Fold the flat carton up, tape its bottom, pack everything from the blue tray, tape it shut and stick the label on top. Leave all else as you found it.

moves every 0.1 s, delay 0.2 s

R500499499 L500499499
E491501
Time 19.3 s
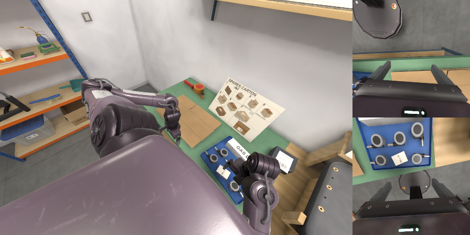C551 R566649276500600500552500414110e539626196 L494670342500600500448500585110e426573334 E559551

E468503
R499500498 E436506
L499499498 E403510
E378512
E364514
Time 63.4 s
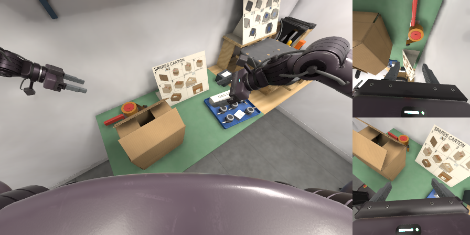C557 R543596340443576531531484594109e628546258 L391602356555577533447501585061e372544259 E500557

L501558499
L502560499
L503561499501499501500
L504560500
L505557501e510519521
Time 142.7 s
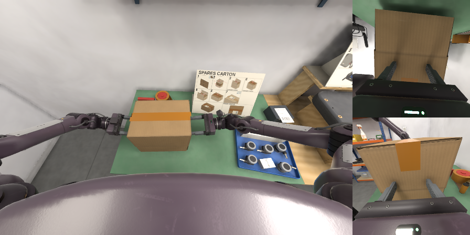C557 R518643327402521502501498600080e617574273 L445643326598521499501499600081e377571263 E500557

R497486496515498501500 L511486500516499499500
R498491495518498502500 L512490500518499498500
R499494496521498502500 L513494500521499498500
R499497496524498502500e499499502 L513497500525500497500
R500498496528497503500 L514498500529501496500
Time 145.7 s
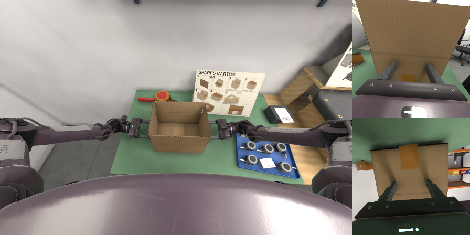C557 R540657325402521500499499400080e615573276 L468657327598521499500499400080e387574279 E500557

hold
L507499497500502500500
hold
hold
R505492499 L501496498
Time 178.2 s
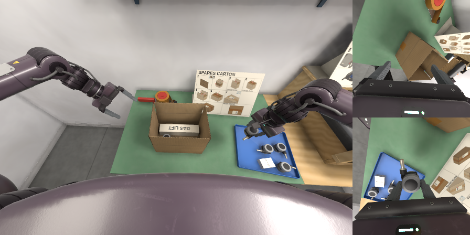C557 R592631315503598517451487586049e631550243 L442615334557582498573450548110e374544265 E500557

R449470509505469494500e490481539
R445473509505471494500e485477545
R441479507505475494500e475465551
R439485505504480495500e463453553
R439491504503485496500e452451551
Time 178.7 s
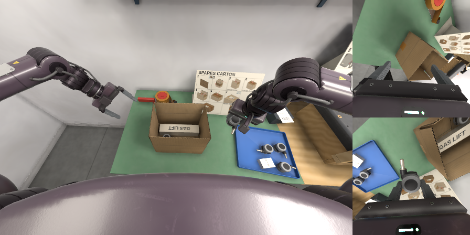C557 R563615320502596529410489543049e626542262 L442615334557582498573450548110e374544265 E500557

R439496502502488496500e444463550
R439498502502490497500e439475545
R437500501502490498500e433475536
R438501501502490497500e431481529
R442505501500491497500e437495524
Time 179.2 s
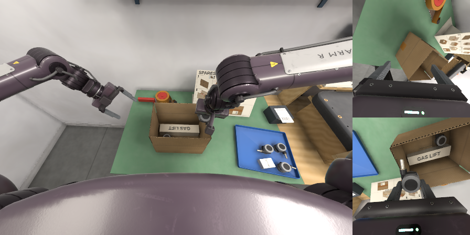C557 R529612322502594534402496517049e599520290 L442615333557582498572450548110e375544264 E500557

R455524498493493499500e454514522
R472544496487495500500e472532522
R489556496482497501500e488545520
R499562495481499501500e494547516
R502563494484500501500e493543512
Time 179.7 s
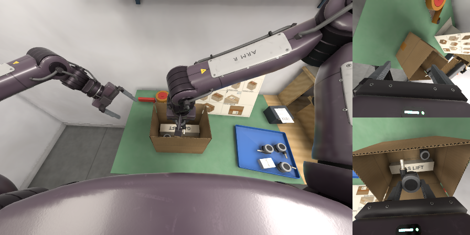C557 R504626322502598522400501504049e570522304 L442615334558582498572450548110e376544265 E500557

R502561495489500501500
R501557497494500501500
R501553498
R502542499
R502530499
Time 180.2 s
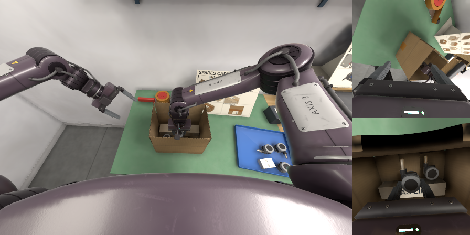C557 R504660320500600499400500504049e564545310 L442615333558582498572450548110e375544264 E500557

R502522499
R501518499501500500512e500520498
R501511499
hold
hold
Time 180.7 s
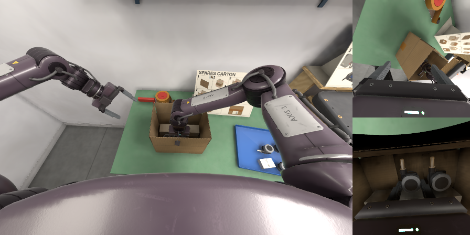C557 R504675320500600500400500504049e561558310 L442615333558582498572450548110e375544264 E500557

hold
hold
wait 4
R502499499
hold
hold
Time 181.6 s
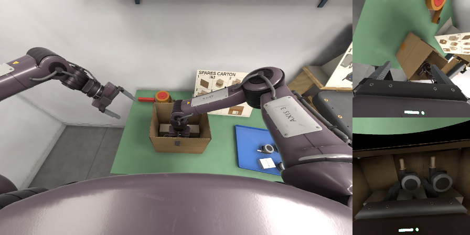C557 R504676320500600500400500504061e562560310 L442615333558582498572450548110e375544264 E500557

hold
R500486498
R500470498
R501455499
R501444499
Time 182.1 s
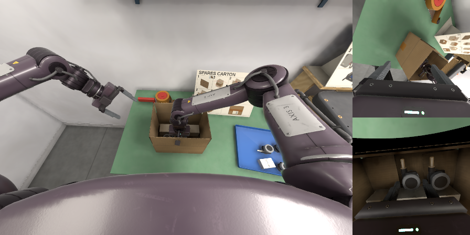C557 R504671320500600500400500503061e563558309 L442615333558582498572450548110e375544264 E500557

R501438500504501500500
R501436502510501500500e510460495
R502435504517500499500e506455492
R507437504523501499507
R525451502520504500500
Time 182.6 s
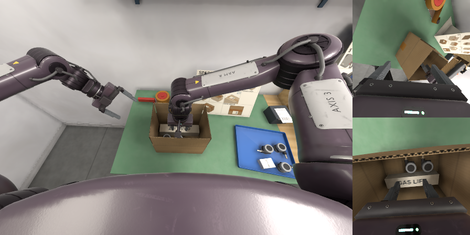C557 R504639321500599511400499504061e570540308 L442615333558582498572450548110e375544264 E500557

R545467501513507501500e536469479
R559484500505509502500e549479474
R564495497500510503500
R565500496498510504500
R565501495497510504500
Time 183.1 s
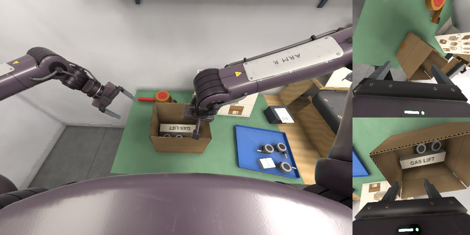C557 R525620322502594535401496515068e586521298 L442615334558582498572450548110e375544265 E500557

R564501495497511504500
R564503494498513504500
R564507492497516504500
R564511491496520504500
R562514489496523505500
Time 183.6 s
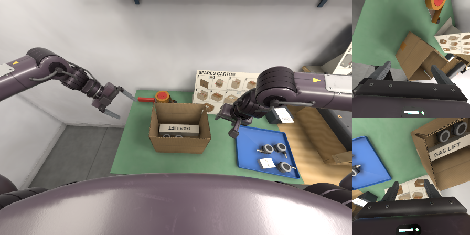C557 R560621320501595531408489537068e620533270 L442615333558582498572450548110e375544264 E500557

R560517488496526505500
R560518486495528505500
R561518486494528506500
R560518487495528506500
R560520487495528505500e500505481
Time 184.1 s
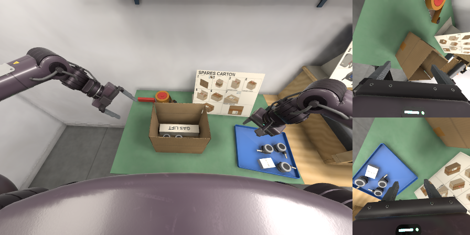C557 R595630314503598521437486576068e631551240 L442615334558582498572450548110e374544265 E500557

R557524487494529504500e501497491
R554528487494529504500
R548533489494529503500
R541535490493528502500
R529531492494522501500
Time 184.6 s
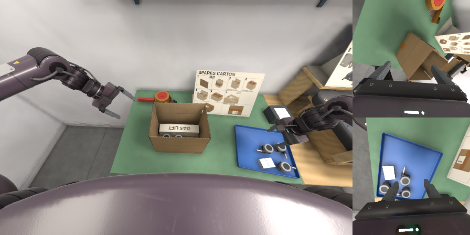C557 R627644307501600509488492599068e631554230 L442615334557582498573450548110e374544265 E500557

R518522495496515500500
R508511497498507500500
R501502498500502500500
hold
hold
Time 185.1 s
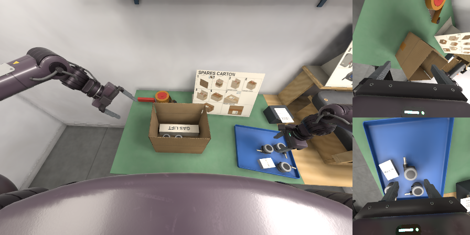C557 R638657304500600500519500598068e631552239 L442615334557582498573450548110e374544265 E500557

hold
hold
R499499500
R498499500
hold
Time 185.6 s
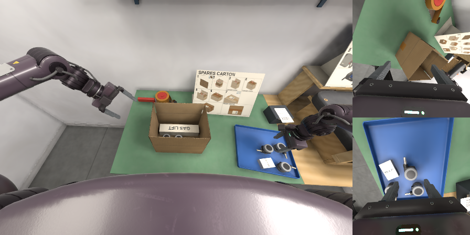C557 R638657304500600500519500598068e631552239 L442615334557582498573450548110e374544265 E500557

R498499499
hold
hold
R500513499500499500500
R500526499
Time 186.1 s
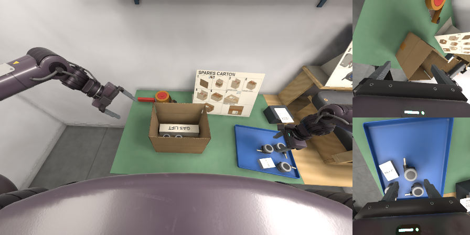C557 R638657305500600500519500598068e631552239 L442615334557582498573450548110e374544265 E500557

R500530499500499500500
R500528499500499500500
R500525499
R499521498e496508512
R499511498
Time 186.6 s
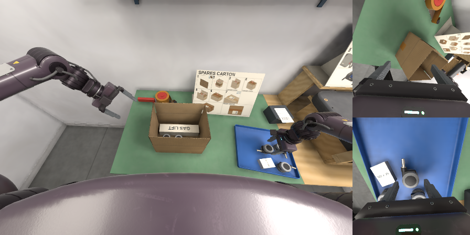C557 R638671305500600499517501599068e630553247 L442615334557582498573450548110e374544265 E500557

hold
hold
R499499499500500499460
R499499499500500499460
R499499499500500500460
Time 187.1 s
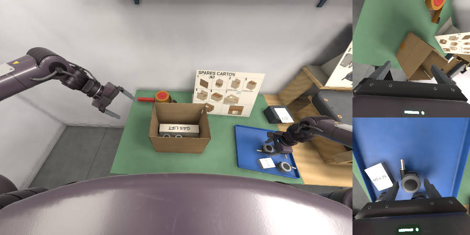C557 R638676304500600500517500599068e629555250 L442615334557582498573450548110e374544265 E500557

hold
R500499499500500500460
R500499499500500500460
R500499499500500500490
R499499499500500500490
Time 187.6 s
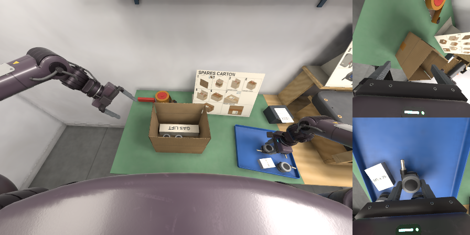C557 R638676304500600500517500599049e629555250 L442615334557582498573450548110e374544265 E500557

R499499499500500500490
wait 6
R500499499
hold
hold
hold
R499485499
R498470499501499500500
R493458501502494500500
R486451502503489499500
